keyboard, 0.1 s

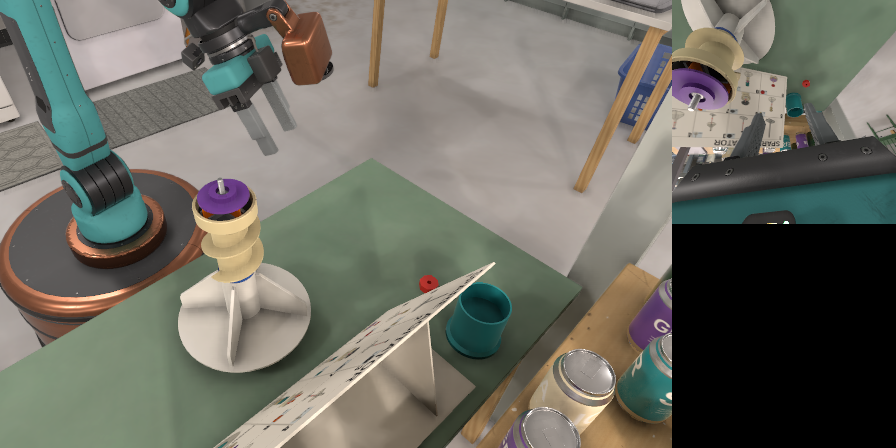R -76 379 575, 42 90 -15, 33 1 94, 56. Base. Camera 724, 1 69 72, 100 -2 0

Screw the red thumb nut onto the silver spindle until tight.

> d14 f12 w2 q4 j2
